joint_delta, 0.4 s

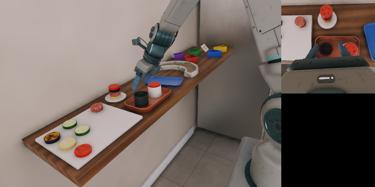R joints 40 24 16 114 26 18 128, 576 -201 96, 51 2 -86, 3 -100 0, 68. Torso joints 533. Camera 115 419 414, 54 -73 -43, -83 -56 -10

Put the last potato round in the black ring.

R434496551533472473517500
